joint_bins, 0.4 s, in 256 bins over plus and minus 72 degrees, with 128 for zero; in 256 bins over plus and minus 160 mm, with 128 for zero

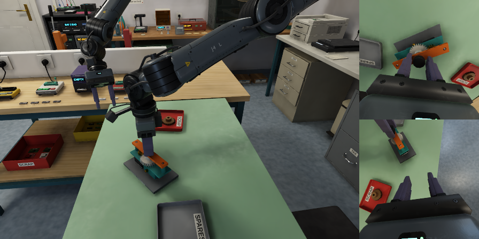R joints 80 37 -125 63 -14 34 -117, 620 -225 1016, 19 62 -76, 96 -29 0, 44. L joints 57 -10 -30 17 -50 -64 -136, 604 25 966, 0 0 -100, -48 -88 0, 38. Torso joints 634. Base. Camera 854 489 1401, -53 -65 -54, -77 63 -1

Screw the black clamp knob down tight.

128 128 128 128 128 128 128 119 119 129 139 143 138 114 194 102 128 128 128 128
